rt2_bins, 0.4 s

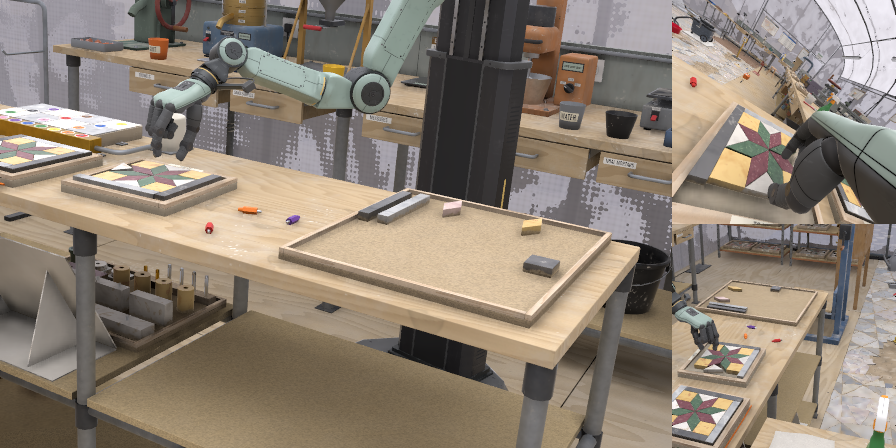R 693 -211 73, 24 1 -97, 97 3 24, 27, tips 19 24 148, 20 88 150, 7 52 89, -13 49 79. Base. Camera 1836 1290 535, -71 -63 -31, -68 73 8

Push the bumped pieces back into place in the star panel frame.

0 139 113 128 128 151 63 195 128 128 128 128 128 128 128 128 128 128 128 128 128 128 128
